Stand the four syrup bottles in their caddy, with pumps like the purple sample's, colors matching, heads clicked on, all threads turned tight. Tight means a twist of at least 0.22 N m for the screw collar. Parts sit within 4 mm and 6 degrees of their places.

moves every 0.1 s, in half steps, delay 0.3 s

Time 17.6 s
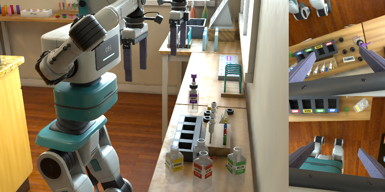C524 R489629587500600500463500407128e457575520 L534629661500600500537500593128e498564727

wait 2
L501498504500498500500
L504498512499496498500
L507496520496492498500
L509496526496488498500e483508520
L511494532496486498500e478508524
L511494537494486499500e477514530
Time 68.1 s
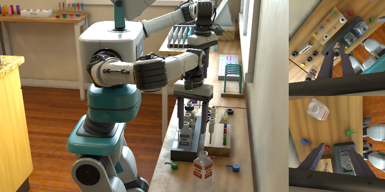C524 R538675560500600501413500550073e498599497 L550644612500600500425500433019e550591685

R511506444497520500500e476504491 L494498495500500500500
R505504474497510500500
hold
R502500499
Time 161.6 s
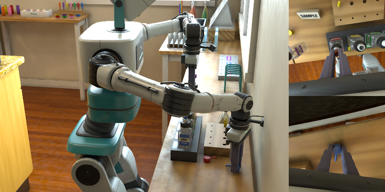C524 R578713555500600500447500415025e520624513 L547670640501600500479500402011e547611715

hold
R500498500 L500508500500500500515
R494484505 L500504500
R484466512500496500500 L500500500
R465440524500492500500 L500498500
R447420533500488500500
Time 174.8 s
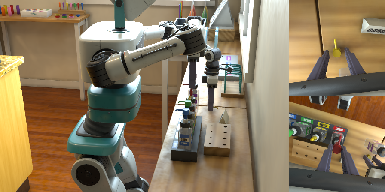C524 R547664641500600500509500600025e535593567 L577711691500600500489500401046e525626742

R502526499
R502524499
hold
hold
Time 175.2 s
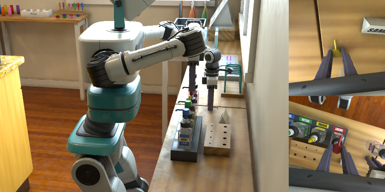C524 R547667641500600500509500600025e535595567 L577712690500600500489500401025e526627742

hold
hold
L503504500
L504504502
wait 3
R502512499498500501515
R502502499
R502500499
L500500500500498500500
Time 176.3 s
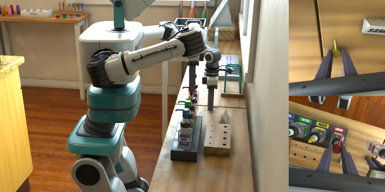C524 R547667641501600500509500600025e535595567 L577712691500600500489500401025e526627742

L500490490500488500500
R500498500 L498472474500474500500e513488490
R500490500 L496446448500446500500e524482482
R499478498 L492426426500420500500e534480472
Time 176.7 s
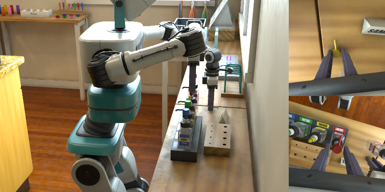C524 R547667641500600499509501600040e535595567 L577712690500600500491500400025e526627742

R497448490 L485418414500406500500e539476465
R493422478 L481416409498400501500
R485434446 L477416410498396501500
R476462418 L471416412501396502500
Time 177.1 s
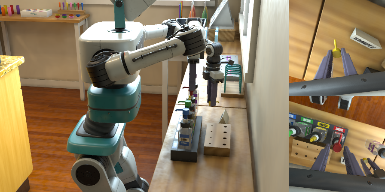C524 R547663640500600499509501600040e535594567 L576699678501600500536500407025e530624739

R470482395501500502500 L468416414501394502500
R466492383 L464416417500394500500e537456442
R464498379 L457418420498394501500e528434444
R464498379 L451424422498394501500e521424441
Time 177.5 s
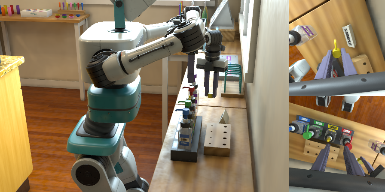C524 R543651627500600500508500600040e532588555 L570680658500600501591500459025e539618729

R464498379 L446440423498394501500e515430441
R464498379 L443460425498394501500e511440439
R464498379 L440476430498396501500
R464498379 L435488434498396501500
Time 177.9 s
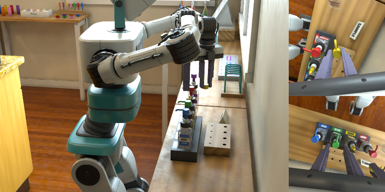C524 R535650600500600501509499600040e525588529 L560663641501600500593499537025e546605716

R469498396 L442496443498412501500
R479500426 L458498461500438503500
R489500458 L477500480500464503500
R496500485 L492500493498484501500
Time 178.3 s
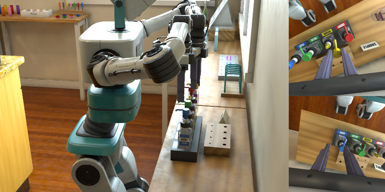C524 R528649574501600501509499600040e508594505 L547658625501600500541499591025e548594702

hold
hold
hold
hold
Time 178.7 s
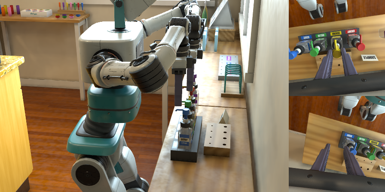C524 R525649567500600500508500600040e499598498 L542658621500600500519500598025e549591696

hold
L500498500
L499498498
hold
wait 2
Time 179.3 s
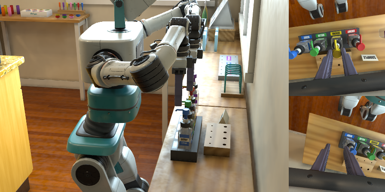C524 R525649567500600500509500600040e499597498 L542658621500600500519500598025e549591697

L501514502e500500500
L501528502
L501536502500498500500
L500538500
L500534500
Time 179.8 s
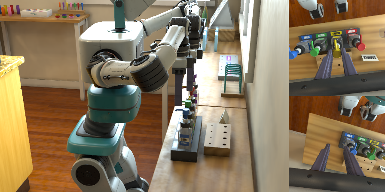C524 R525649567500600500509500600040e499597498 L542659621500600500519500598025e549591696

L498528501
L500530503
R502502499 L500532503
hold
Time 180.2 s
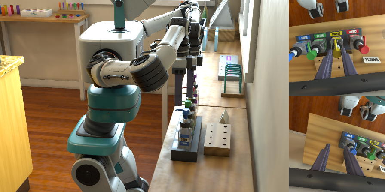C524 R525649567500600500509500600040e499597498 L542665621500600500518500598025e550594696

L500524503
hold
hold
L500512503501500502515
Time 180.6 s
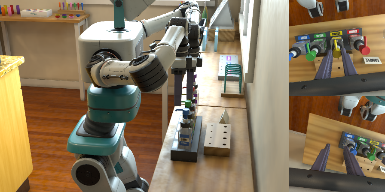C524 R525649567500600500509500600040e499597498 L543667621500600499518501598025e550594696

L500502503
L500500503
hold
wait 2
L500494500
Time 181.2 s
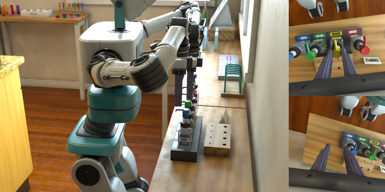C524 R525650567500600500509500600040e499598498 L543667621500600500518500598025e550595696

L500484500
R500500500 L501454504
L501426514e482462513
L503430540
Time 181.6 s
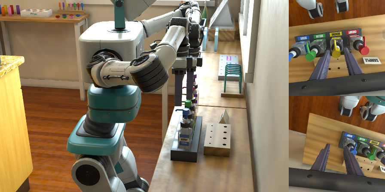C524 R525649567500600500509500600040e499597498 L542666622500600500518500598040e550594696

L505452566
L507474592
L508488607
L508496610
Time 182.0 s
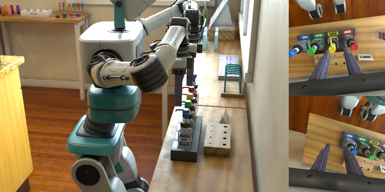C524 R525649567500600500509500600040e499598498 L543653628500600500518500598040e547589701

L506498601e449518589
L505498576
L503498550
L501500524
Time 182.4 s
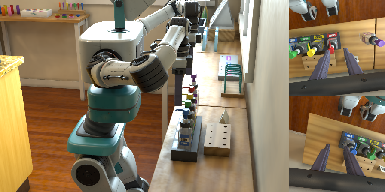C524 R525649567500600500509500600040e499598498 L544650648500600499518501598040e538592722

hold
hold
hold
hold
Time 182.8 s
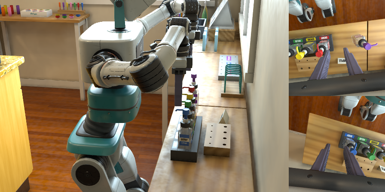C524 R525649567500600500509500600040e499598498 L545649660500600499518501598040e531595733

hold
hold
hold
hold
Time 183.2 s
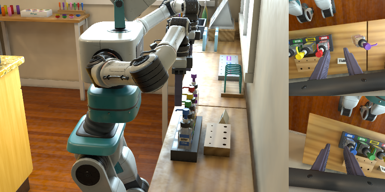C524 R525649567500600500509500600040e499597498 L545649660500600500518500598040e532595732

hold
hold
hold
hold
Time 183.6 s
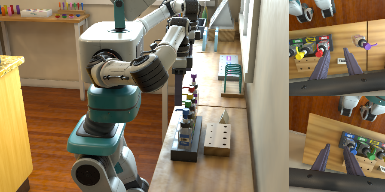C524 R525649567500600500509500600040e499597498 L545649660500600500518500598040e532595732

done
